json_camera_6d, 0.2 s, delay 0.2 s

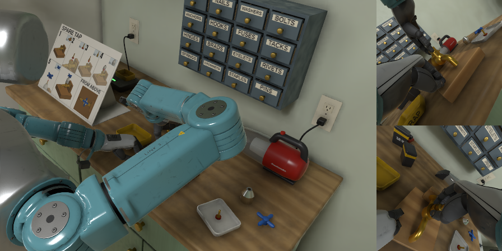R -68 50 972, -11 83 54, 71 -32 63, 16, tips 18 32 123, 23 61 124, 7 64 125. L -164 114 1007, 35 67 65, -86 50 -5, 0, tips 14 -47 122, 20 -53 126, 4 -49 125. Base. Camera 713, 11 -83 -55
{"right": {"position": [-0.068, 0.050, 0.972], "rotation": [-0.700, -0.451, 0.554, 0.706, -0.322, 0.630], "gripper": 0.016, "thumb": [0.018, 0.032, 0.123], "index": [0.023, 0.061, 0.124], "middle": [0.007, 0.064, 0.125]}, "left": {"position": [-0.164, 0.114, 1.007], "rotation": [0.358, 0.543, -0.759, -0.863, 0.502, -0.048], "gripper": 0.000, "thumb": [0.014, -0.047, 0.122], "index": [0.020, -0.053, 0.126], "middle": [0.004, -0.049, 0.125]}, "base": [0.000, 0.000, 0.000]}

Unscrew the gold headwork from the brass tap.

{"right": {"position": [-0.064, 0.051, 0.971], "rotation": [-0.994, -0.087, -0.064, -0.006, -0.545, 0.838], "gripper": 0.001, "thumb": [0.012, 0.045, 0.119], "index": [0.022, 0.057, 0.123], "middle": [0.006, 0.055, 0.122]}, "left": {"position": [-0.165, 0.120, 1.014], "rotation": [0.364, 0.542, -0.757, -0.867, 0.494, -0.064], "gripper": 0.000, "thumb": [0.017, -0.058, 0.117], "index": [0.020, -0.038, 0.120], "middle": [0.004, -0.044, 0.123]}, "base": [0.000, 0.000, 0.000]}
